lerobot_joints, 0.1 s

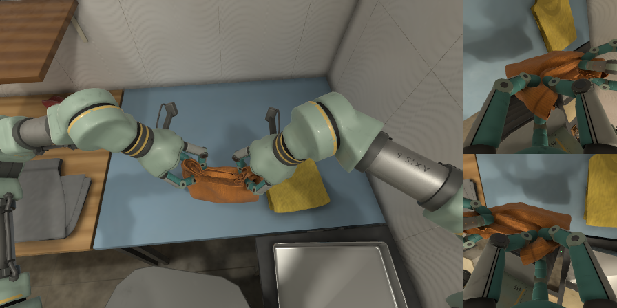R joints 139 39 -117 108 -66 76 -37, 439 -110 249, 9 40 -91, -30 -86 -41, 5, tips 0 -11 143, 11 0 142, -7 6 143. L joints 105 31 -69 112 -103 94 -9, 436 2 248, 16 -52 -84, 33 -77 54, 5, tips 0 12 143, 10 -1 142, -9 -4 143. Torso joints 198. Base. Camera 199 -110 729, 51 8 -86, 14 -99 0
{"right_j1.pos": 139.5, "right_j2.pos": 39.3, "right_j3.pos": -117.0, "right_j4.pos": 107.5, "right_j5.pos": -65.8, "right_j6.pos": 75.9, "right_j7.pos": -37.0, "right_grip.pos": 3, "right_thumb_x.pos": 0.0, "right_thumb_y.pos": -11.3, "right_thumb_z.pos": 143.3, "right_index_x.pos": 10.6, "right_index_y.pos": -0.1, "right_index_z.pos": 142.3, "right_middle_x.pos": -6.8, "right_middle_y.pos": 6.1, "right_middle_z.pos": 142.6, "left_j1.pos": 104.9, "left_j2.pos": 30.8, "left_j3.pos": -69.0, "left_j4.pos": 111.5, "left_j5.pos": -102.7, "left_j6.pos": 94.2, "left_j7.pos": -9.2, "left_grip.pos": 3, "left_thumb_x.pos": 0.0, "left_thumb_y.pos": 12.0, "left_thumb_z.pos": 142.8, "left_index_x.pos": 9.6, "left_index_y.pos": -1.2, "left_index_z.pos": 142.1, "left_middle_x.pos": -8.6, "left_middle_y.pos": -4.5, "left_middle_z.pos": 142.6, "t1.pos": 198.1, "forward.pos": 0.0, "left.pos": 0.0, "turn_left.pos": 0.0}

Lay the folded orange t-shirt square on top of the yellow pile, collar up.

{"right_j1.pos": 140.0, "right_j2.pos": 41.7, "right_j3.pos": -117.7, "right_j4.pos": 107.7, "right_j5.pos": -66.4, "right_j6.pos": 78.9, "right_j7.pos": -41.0, "right_grip.pos": 14, "right_thumb_x.pos": 0.0, "right_thumb_y.pos": 10.8, "right_thumb_z.pos": 129.0, "right_index_x.pos": -18.2, "right_index_y.pos": -10.5, "right_index_z.pos": 120.0, "right_middle_x.pos": 19.0, "right_middle_y.pos": -11.2, "right_middle_z.pos": 118.9, "left_j1.pos": 105.3, "left_j2.pos": 28.4, "left_j3.pos": -69.0, "left_j4.pos": 112.1, "left_j5.pos": -103.9, "left_j6.pos": 93.8, "left_j7.pos": -4.3, "left_grip.pos": 13, "left_thumb_x.pos": 0.0, "left_thumb_y.pos": -8.7, "left_thumb_z.pos": 129.5, "left_index_x.pos": -18.4, "left_index_y.pos": 10.6, "left_index_z.pos": 119.8, "left_middle_x.pos": 17.8, "left_middle_y.pos": 10.3, "left_middle_z.pos": 120.1, "t1.pos": 198.1, "forward.pos": 0.1, "left.pos": 0.0, "turn_left.pos": 0.0}
